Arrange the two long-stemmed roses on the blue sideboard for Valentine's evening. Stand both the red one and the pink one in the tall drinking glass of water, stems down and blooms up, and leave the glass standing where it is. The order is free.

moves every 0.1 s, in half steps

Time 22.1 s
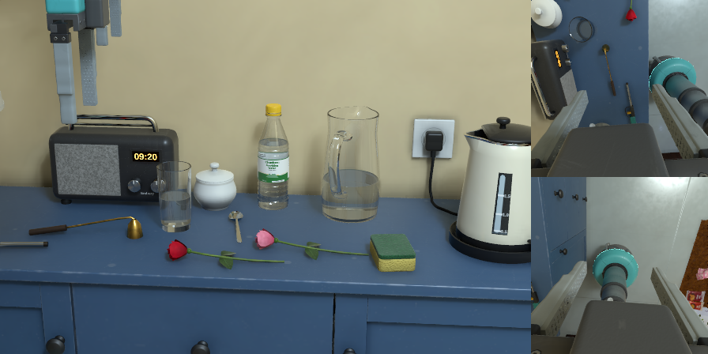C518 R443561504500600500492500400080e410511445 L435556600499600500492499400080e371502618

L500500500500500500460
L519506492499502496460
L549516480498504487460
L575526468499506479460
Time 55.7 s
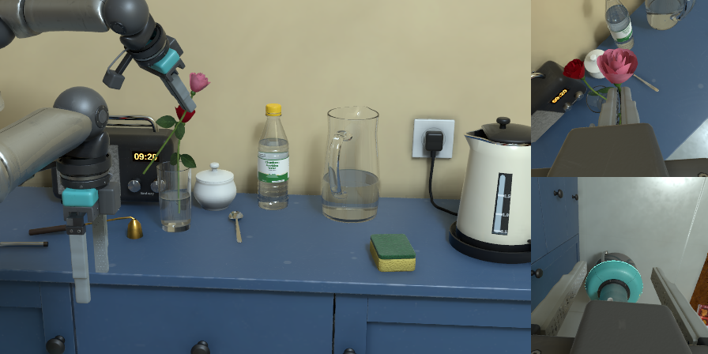C518 R443621504500600500492500400080e410571445 L468585607535575556573516433003e386547600

L508462523519490471500
L508468523520490472500
L507474522519490474500
L505476518517490475500
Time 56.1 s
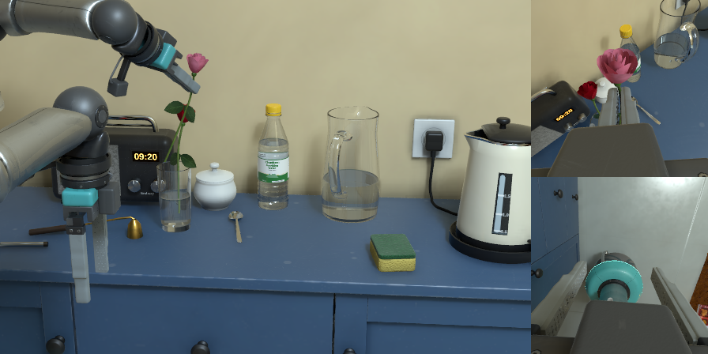C518 R443621504500600500492500400080e410571445 L469578612544558569580509441003e383546600

L503482515515492479500
L502488511512494485500
L503494505506496491500
hold
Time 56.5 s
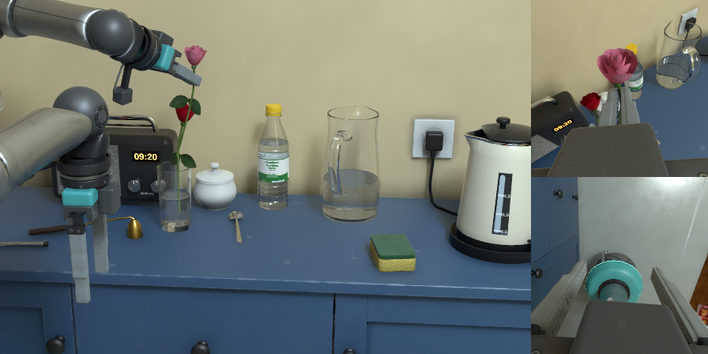C518 R443621504500600500492500400080e410571445 L470576614546548574583505445003e382545600

hold
hold
L480498510506496491500
L460498519514494481500
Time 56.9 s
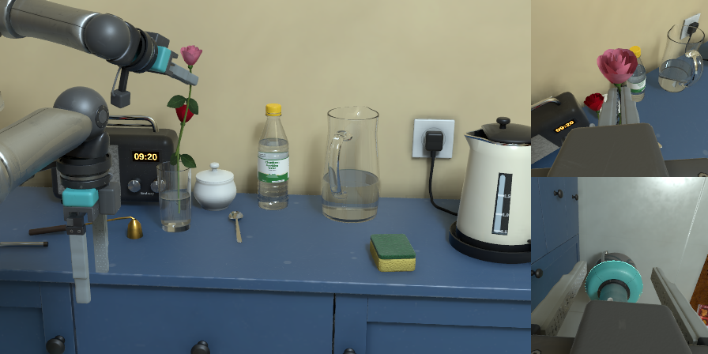C518 R443621504500600500492500400080e410571445 L467576615547544577585503447003e381545601

L449504517518492476500
L449512509521490474500
L453526502520490472500
L461540499519490474500
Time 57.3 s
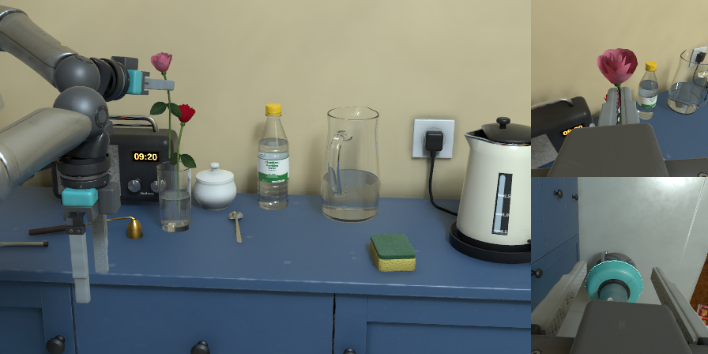C518 R443621504500600500492500400080e410571445 L456580617549522585587493452003e376547606

L477560505512494485500
L494572513
L501576523
L503572527
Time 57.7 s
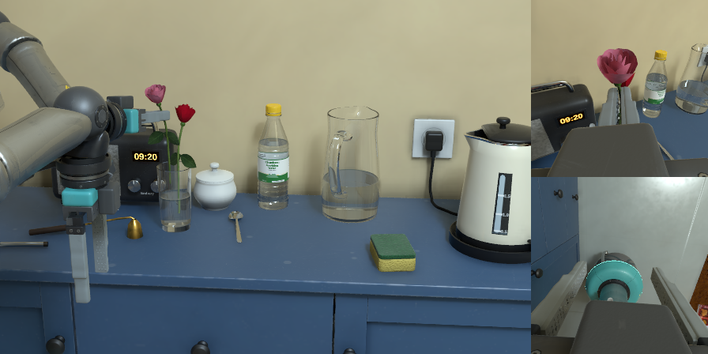C518 R443621504500600500492500400080e410571445 L455595620548517586588491453003e381553608

L503556522
L501540516
L501526509
L501518504
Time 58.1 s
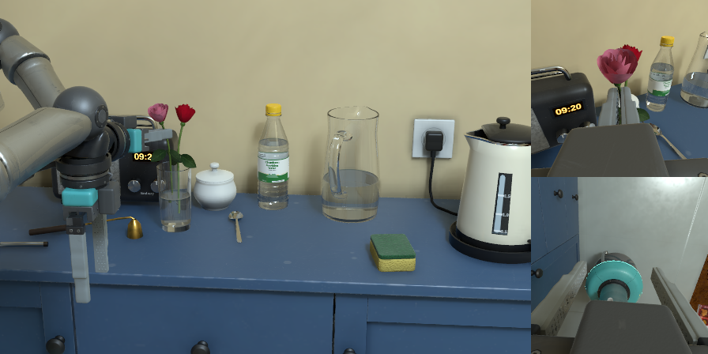C518 R443621504500600500492500400080e410571445 L455603623548517586588491453003e383558610

hold
hold
L500500500
hold
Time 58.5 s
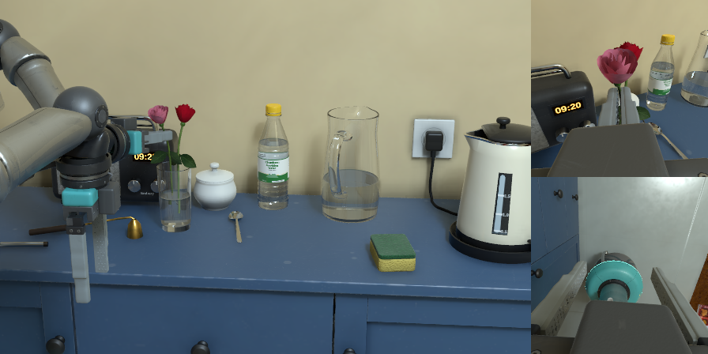C518 R443621504500600500492500400080e410571445 L455604623548517586588491453003e384558610

L500500500500500500540
L500500500500500500540
L500500500500500500540
L500500500500500500540
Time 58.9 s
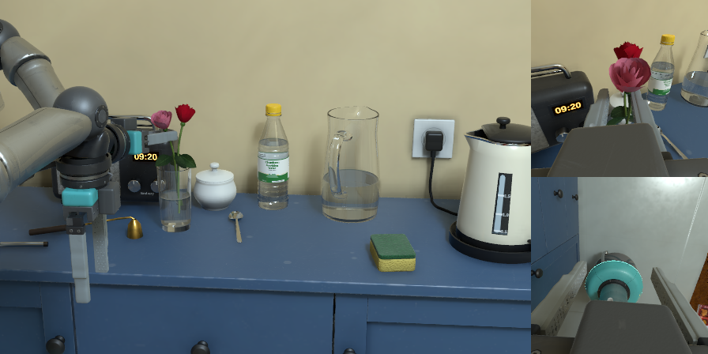C518 R443621504500600500492500400080e410571445 L455604623548517586588491453029e384558610

hold
hold
hold
hold
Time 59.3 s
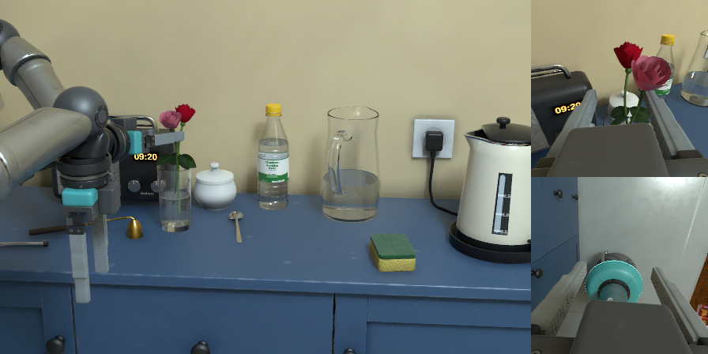C518 R443621504500600500492500400080e410571445 L455604623548517586588491453056e384558610

L498500497
L489500479
L477498458
L470496443
